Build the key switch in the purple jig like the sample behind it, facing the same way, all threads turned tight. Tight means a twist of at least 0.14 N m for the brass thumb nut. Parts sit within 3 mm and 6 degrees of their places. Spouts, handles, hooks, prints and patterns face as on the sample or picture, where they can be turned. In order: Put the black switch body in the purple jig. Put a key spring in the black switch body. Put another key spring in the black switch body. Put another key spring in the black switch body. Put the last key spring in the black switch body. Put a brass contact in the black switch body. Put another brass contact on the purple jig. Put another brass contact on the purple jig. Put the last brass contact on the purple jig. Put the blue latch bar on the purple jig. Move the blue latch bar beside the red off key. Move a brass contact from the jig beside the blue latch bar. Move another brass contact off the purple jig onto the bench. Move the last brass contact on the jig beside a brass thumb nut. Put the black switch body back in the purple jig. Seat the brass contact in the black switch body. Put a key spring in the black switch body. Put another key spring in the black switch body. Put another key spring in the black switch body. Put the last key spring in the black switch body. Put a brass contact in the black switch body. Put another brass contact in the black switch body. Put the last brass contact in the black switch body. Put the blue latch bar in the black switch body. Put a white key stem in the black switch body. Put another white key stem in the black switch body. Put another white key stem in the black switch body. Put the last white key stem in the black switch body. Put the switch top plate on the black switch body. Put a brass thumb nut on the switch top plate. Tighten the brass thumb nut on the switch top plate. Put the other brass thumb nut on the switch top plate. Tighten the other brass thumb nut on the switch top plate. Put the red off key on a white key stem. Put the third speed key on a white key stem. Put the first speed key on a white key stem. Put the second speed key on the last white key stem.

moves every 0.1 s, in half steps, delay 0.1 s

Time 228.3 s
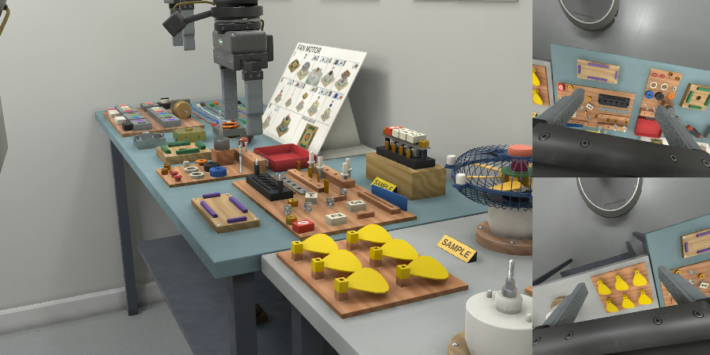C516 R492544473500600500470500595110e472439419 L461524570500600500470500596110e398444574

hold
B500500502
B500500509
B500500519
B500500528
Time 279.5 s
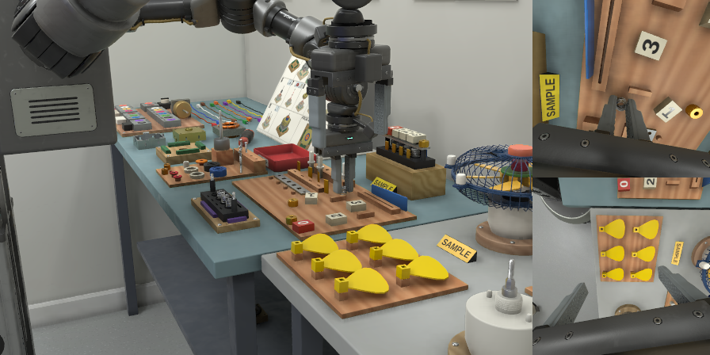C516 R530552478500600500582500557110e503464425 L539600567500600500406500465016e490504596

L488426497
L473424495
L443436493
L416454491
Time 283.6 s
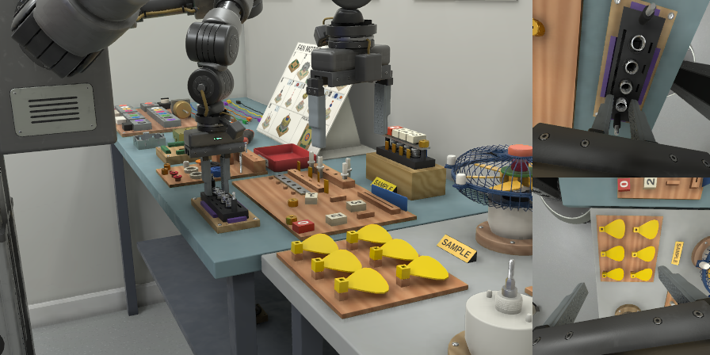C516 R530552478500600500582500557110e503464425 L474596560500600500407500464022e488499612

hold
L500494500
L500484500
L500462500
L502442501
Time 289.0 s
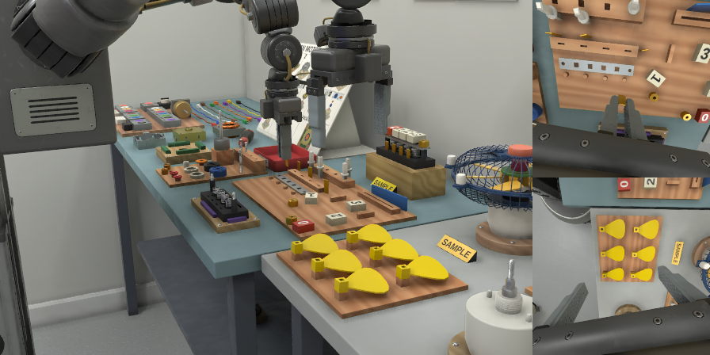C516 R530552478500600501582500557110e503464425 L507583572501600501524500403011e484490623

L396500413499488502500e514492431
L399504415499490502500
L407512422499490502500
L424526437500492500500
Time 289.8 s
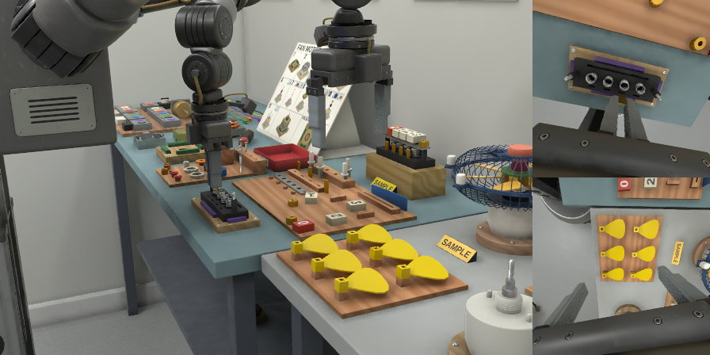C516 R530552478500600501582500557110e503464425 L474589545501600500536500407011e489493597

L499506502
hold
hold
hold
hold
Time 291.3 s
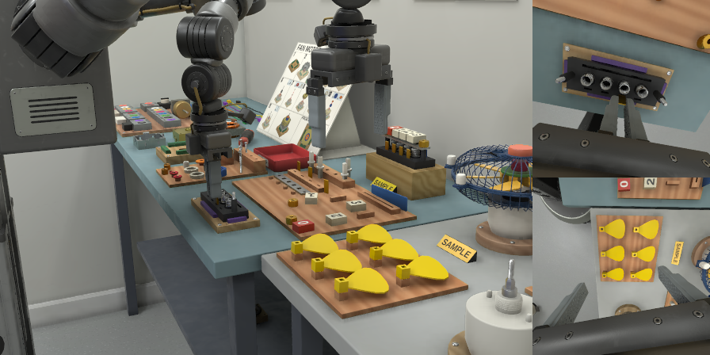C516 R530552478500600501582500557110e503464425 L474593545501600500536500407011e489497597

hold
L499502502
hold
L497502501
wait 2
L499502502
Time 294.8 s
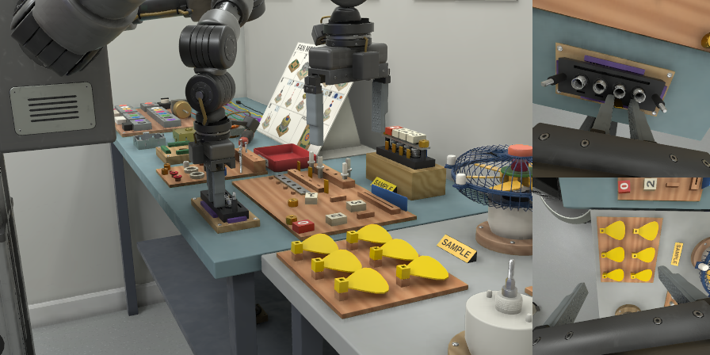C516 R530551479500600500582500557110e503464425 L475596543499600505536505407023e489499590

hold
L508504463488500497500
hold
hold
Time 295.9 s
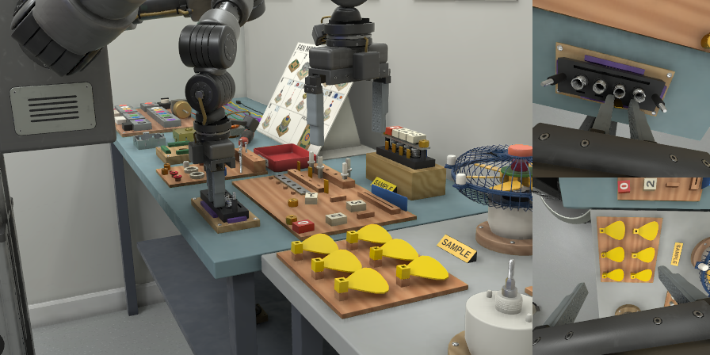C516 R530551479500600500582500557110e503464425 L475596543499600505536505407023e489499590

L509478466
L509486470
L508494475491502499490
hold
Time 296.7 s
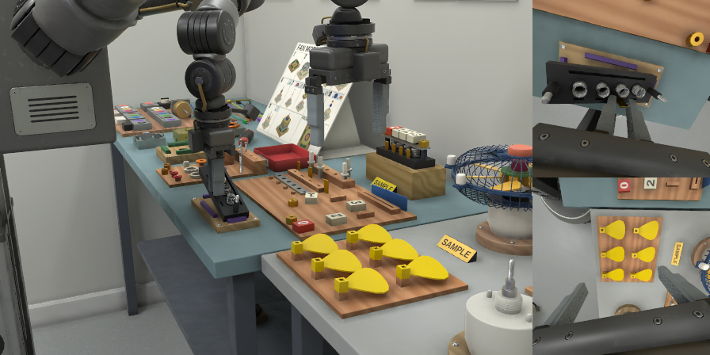C516 R530551479500600500582500557110e503464425 L476590541499600504536504407017e489495591

L506514478
L507518476
L508520475
L510522471
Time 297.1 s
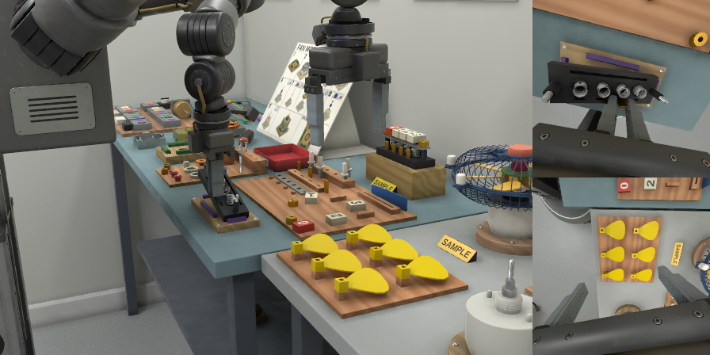C516 R530551479500600500582500557110e503464425 L475591542499600505536505407016e489496591

L512522470
L512520465e502514504
L512518461
L513514459
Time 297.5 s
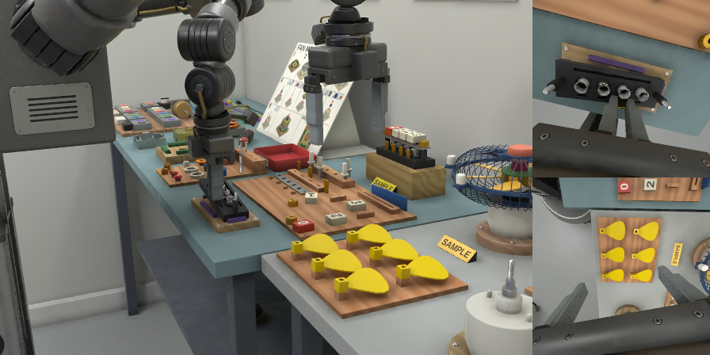C516 R530551479500600500582500557110e503464425 L475593543499600506536506407013e489497590

R506506487 L513510456486502496500
hold
hold
hold
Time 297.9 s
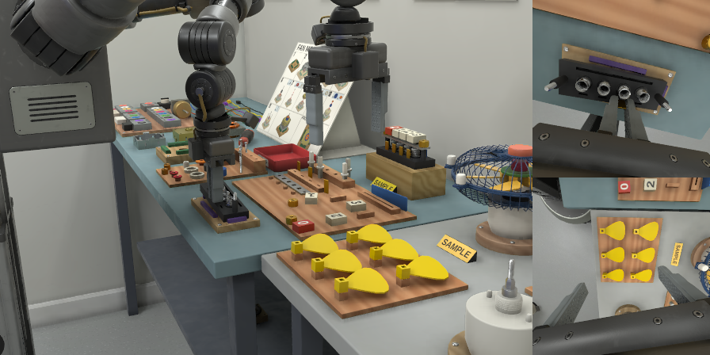C516 R530551479500600500582500557110e503464425 L475594544498600507536507407012e489497590

L514502454
L514492454
L515472456
R505504491 L519456465486500496500
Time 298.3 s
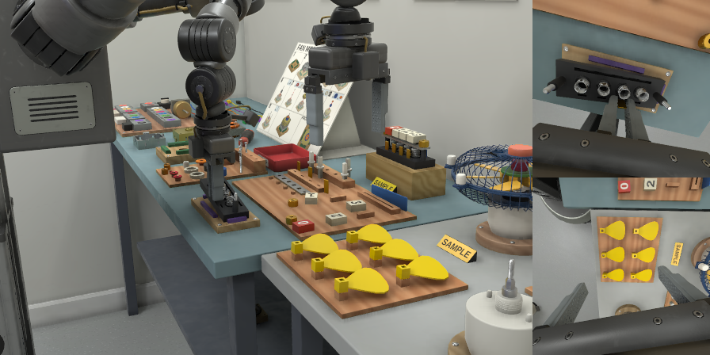C516 R530551479500600500582500557110e503464425 L475592543498600506536506407014e489497590

L535448484486496496500
L555450510489492495507
L578464541493490496500
R500498507 L591478562495486497500
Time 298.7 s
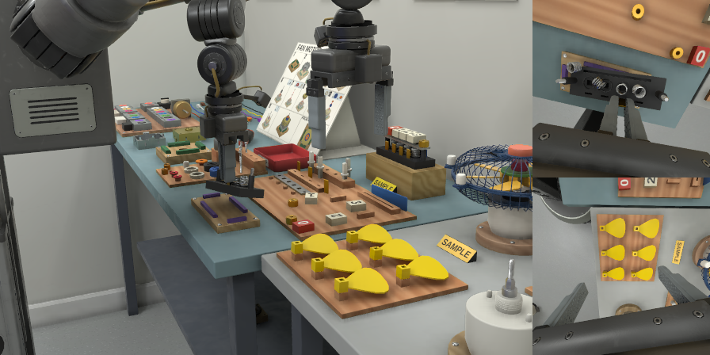C516 R530552477500600501582500557110e503464425 L483583542499600502539502408011e488490595

L598492569497484498500
L601500569498484499500e494498552
L603504565500486500500e494498541
R499502495 L602504562500486500500
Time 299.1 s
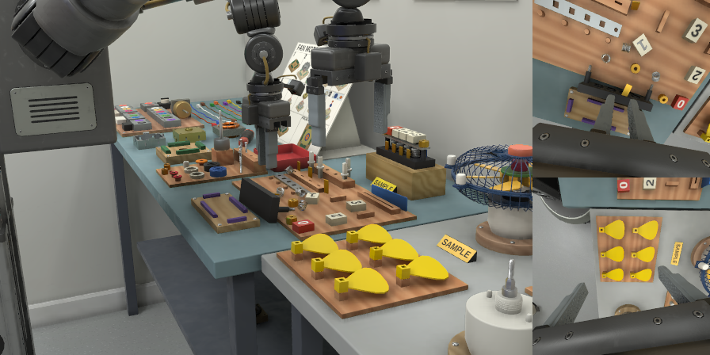C516 R531552478500600500582500557110e503464426 L503581556500600500548500412022e487488608

L600506563500484500500
L592510561500486500500
L580520553501488498500
L564526541501490498500
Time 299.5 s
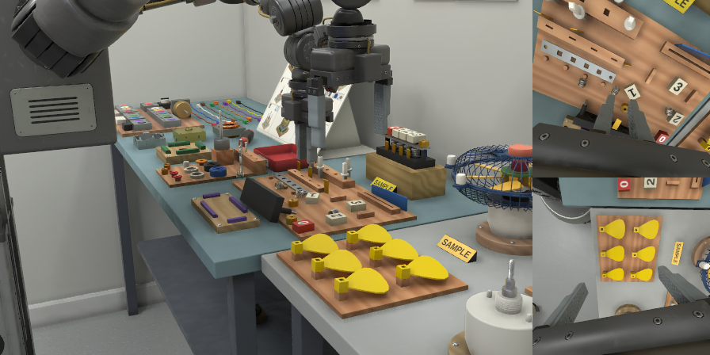C516 R530552478500600500582500557110e503464425 L522583568499600500557500418022e487490612

L541526525
L520520512499496497500
L505514503
hold
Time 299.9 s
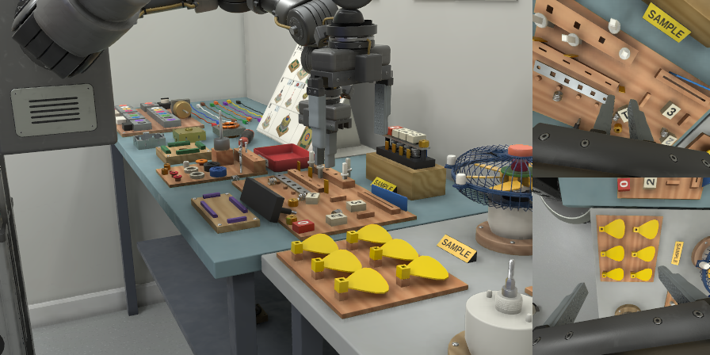C516 R530552478500600501582500557110e503464425 L530588573500600500560500420022e488495611

hold
hold
hold
hold
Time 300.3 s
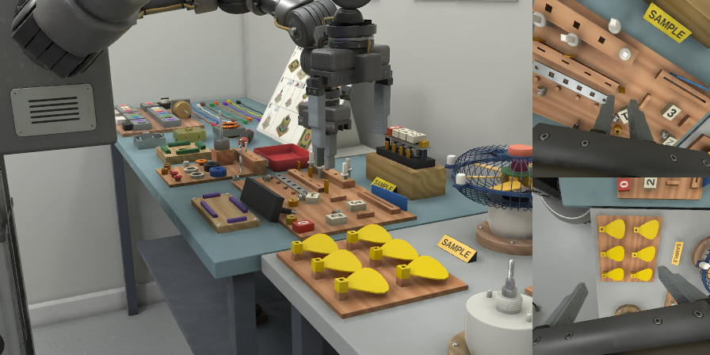C516 R530552478500600501582500557110e503464425 L530588573500600500560500420022e488495611

hold
hold
hold
hold
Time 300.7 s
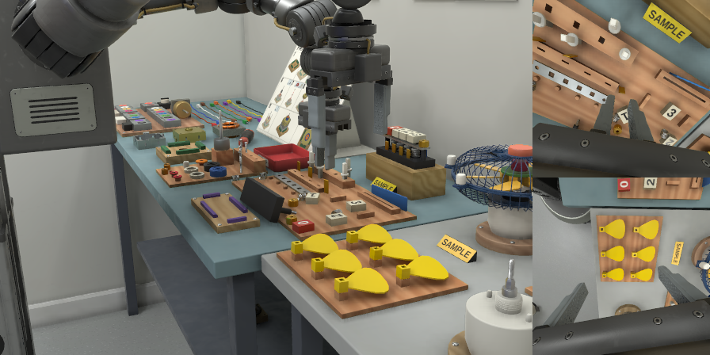C516 R530552478500600500582500557110e503464425 L530588573500600500560500420022e488495611

hold
hold
hold
hold
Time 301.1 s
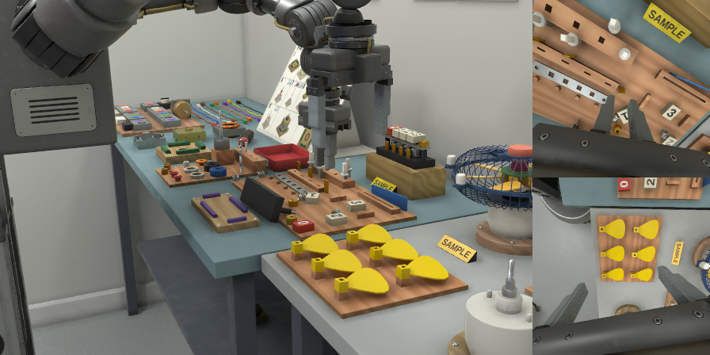C516 R530552478500600500582500557110e503464425 L530588573500600500560500420022e488495611

hold
hold
hold
hold
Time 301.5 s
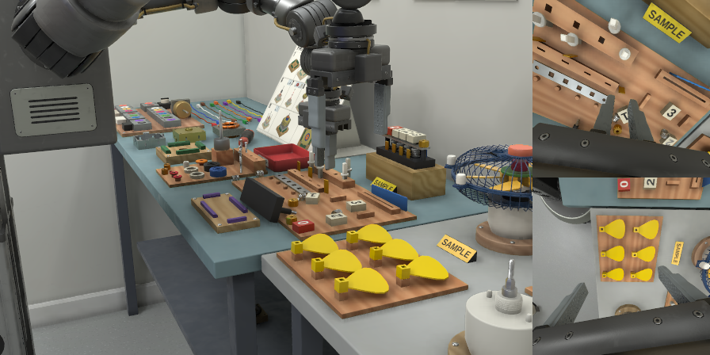C516 R530552478500600500582500557110e503464425 L530588573500600500560500420022e488495611

hold
L499506502500502500500
L499516502
L500528500502502501500
L500536500502502501500
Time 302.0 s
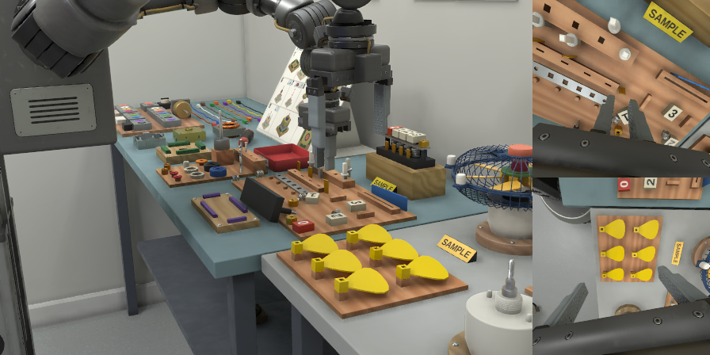C516 R530552478500600501582500557110e503464425 L530589573500600500560500420022e488496611

L500536500
L500532500
L500520500
L499512502
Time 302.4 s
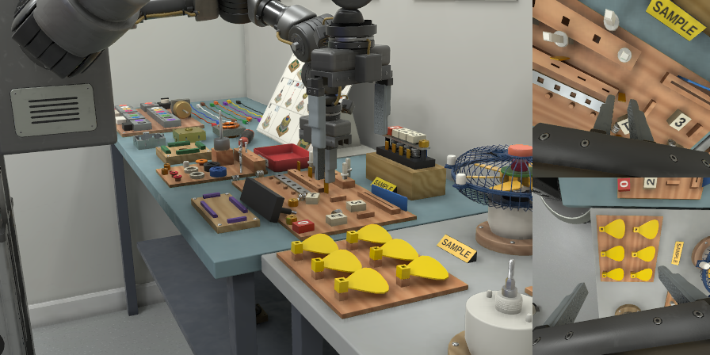C516 R530552478500600501582500557110e503464425 L530596573500600501559501419022e489501610

hold
R500500500
L500500500500500500478
hold
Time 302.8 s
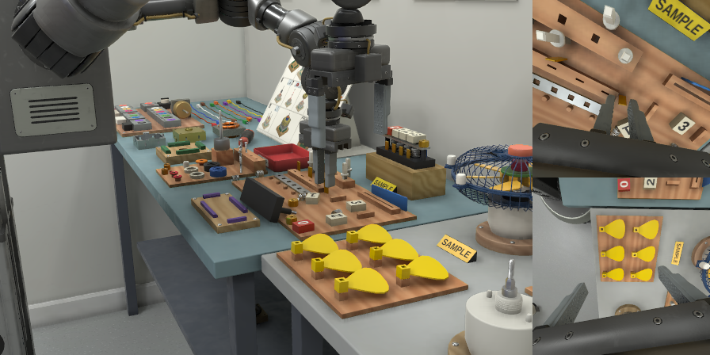C516 R530552478500600501582500557110e503464425 L530598573500600501559501419022e489502610

hold
hold
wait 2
L498492499
L498482499
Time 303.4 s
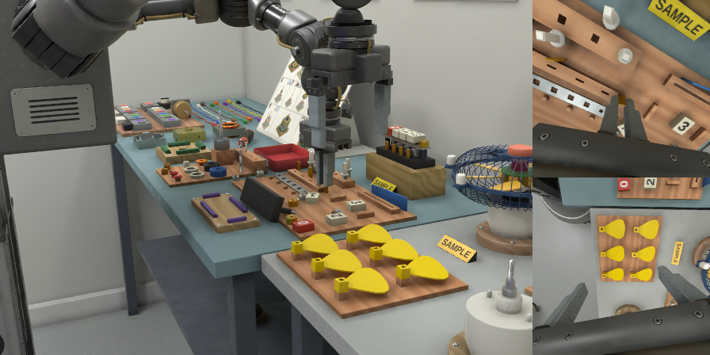C516 R530552478500600500582500557110e503464425 L530598573500600501559501419011e489502610

L497460498
L489442495500502500500e493452507
L467434485500506500500
L440438468500508500500
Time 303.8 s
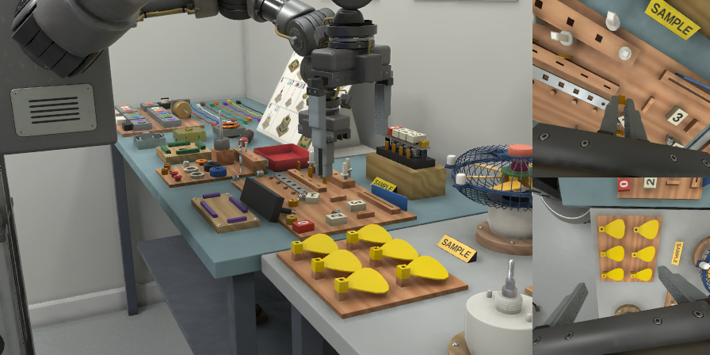C516 R531552478500600500582500557110e503464425 L529591572500600501559500419011e488497611

L410456455500512500500
L391472445500514500500
L380484439499516502500
L379486438499516502500e499480478
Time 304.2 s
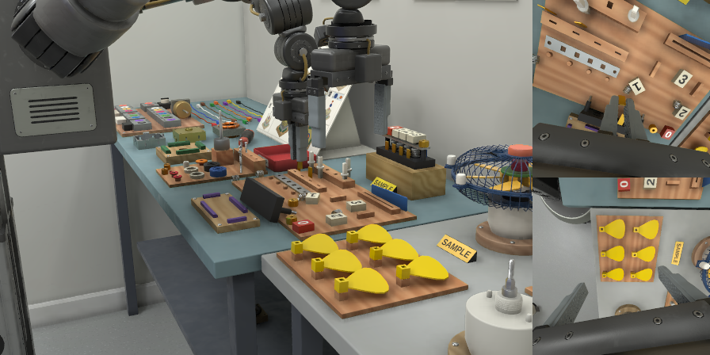C516 R530552478500600501582500557110e503464425 L513581564501600501552500415011e486489614

L379490438499516502500
L380494439499516502500
L391508445501514503500
L404522453502512501500
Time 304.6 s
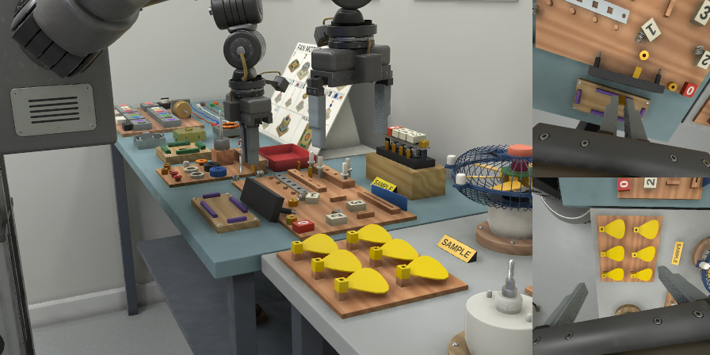C516 R530552478500600501582500557110e503464425 L489579552501600500542500409011e486486608

L434540467500508500500
L459550479499506502500
L482546491
L494534499
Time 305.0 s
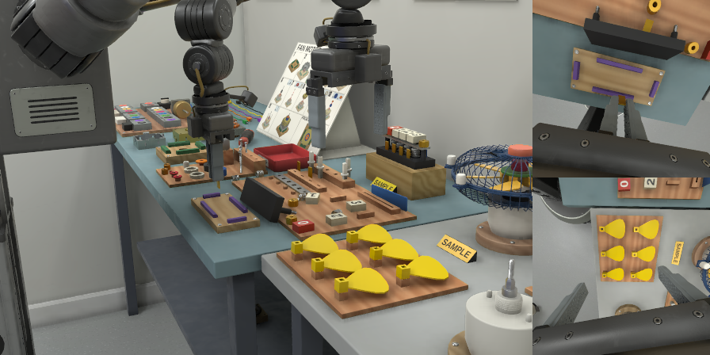C516 R530552478500600501582500557110e503464425 L475586545501600501537500407011e488491598

L500518500
hold
hold
hold
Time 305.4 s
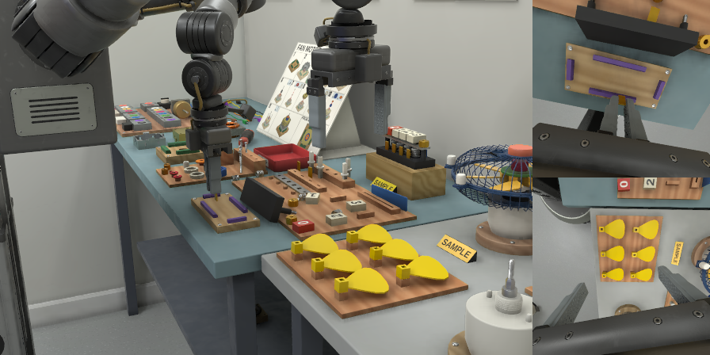C516 R530552478500600500582500557110e503464425 L474591545500600500536500407011e489496597

hold
L501504503
L501506503
L500510500
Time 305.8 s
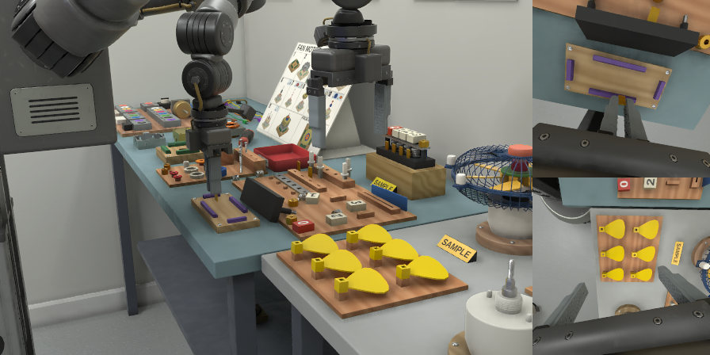C516 R530552478500600500582500557110e503464425 L474591545500600500536500407011e489496597

L500510500
L500508500
L500506500
hold
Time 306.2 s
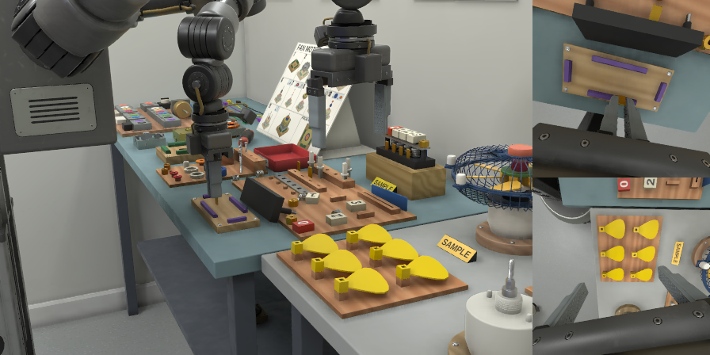C516 R530552478500600501582500557110e503464425 L474593545500600500536500407011e489497597

hold
hold
L500502500
L500506500
L500510500
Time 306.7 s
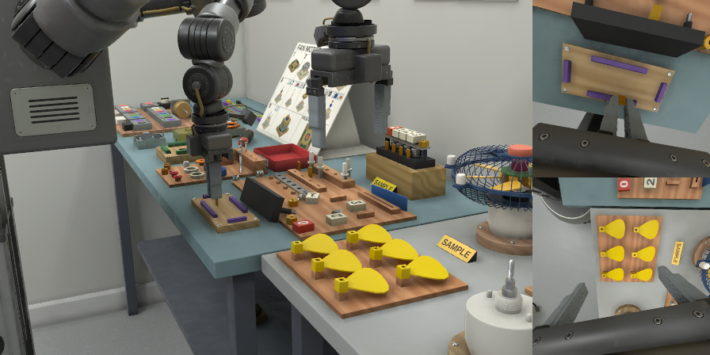C516 R530552478500600501582500557110e503464425 L474593545500600500536500407011e489498597

L499510502
L499510502
L500510500
L498510499
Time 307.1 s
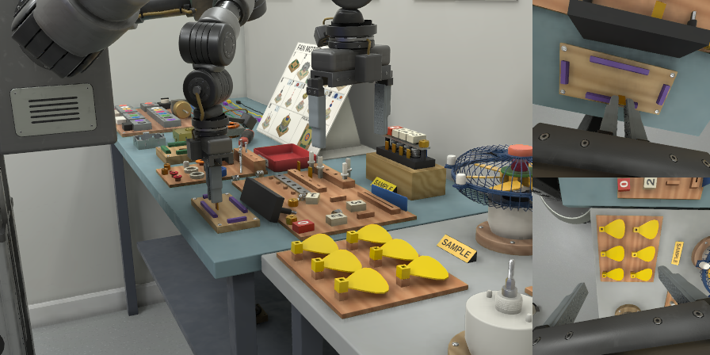C516 R530552478500600500582500557110e503464425 L474595545500600500536500407011e489500597

L498508499
hold
hold
L500502500500500500510
L500500500500500500506
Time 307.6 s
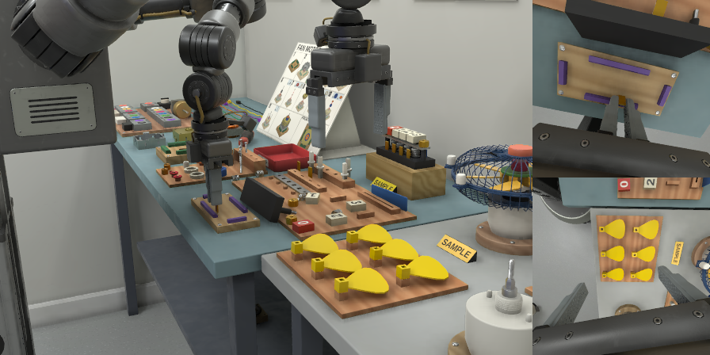C516 R530552478500600500582500557110e503464425 L474596545500600500536500407011e490501597

hold
hold
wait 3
L500492500
L500484500
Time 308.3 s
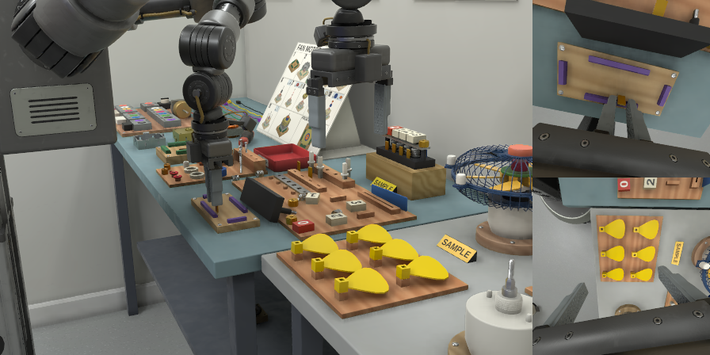C516 R530552478500600500582500557110e503464425 L474596545500600500536500407017e490501597

L501462503
L505442508e492444514
L522434525500496500500
L541440544500492500505
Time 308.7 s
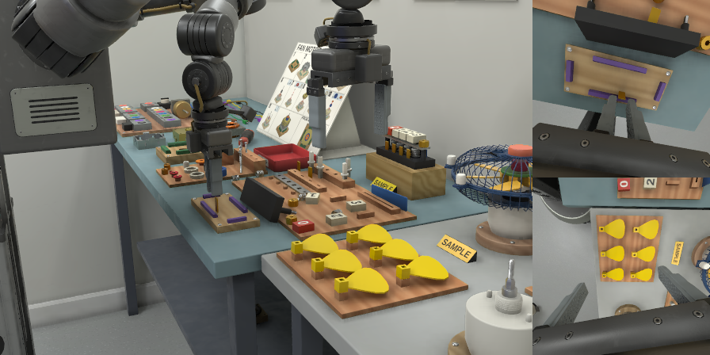C516 R530552478500600501582500557110e503464425 L475590545501600500536500407017e489495598

L563460569500490500500
L578482587500488500500
L586500597500486500500
L588508598500486500500
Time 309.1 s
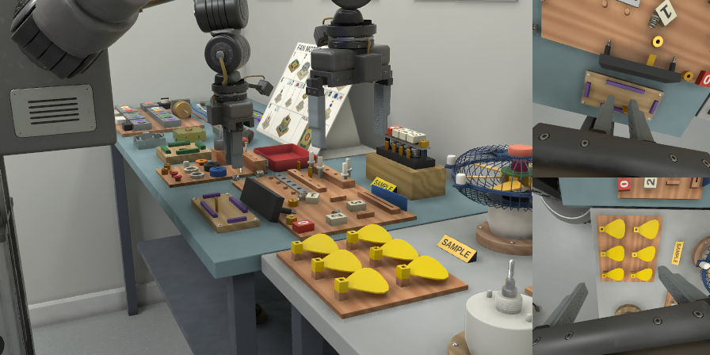C516 R530552478500600501582500557110e503464425 L486581557501600500542500409022e486487613

L589510596500486500500
L589510596500484500500e481506561
L587512595500486500500e485504544
L585514594501486498500
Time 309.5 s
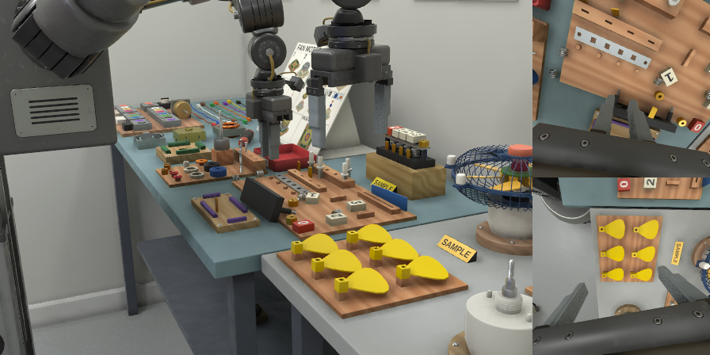C516 R530552478500600501582500557110e503464425 L504583577500600500551500414022e482489628

L578516587501488498500
L567518574501488498500
L548518552
L528514531501496498500
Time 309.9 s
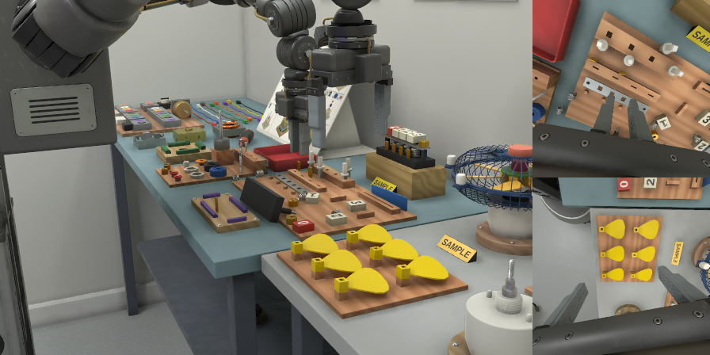C516 R530552478500600500582500557110e503464425 L520586594500600500558500419022e480492634

L513508513
L503502502
hold
hold
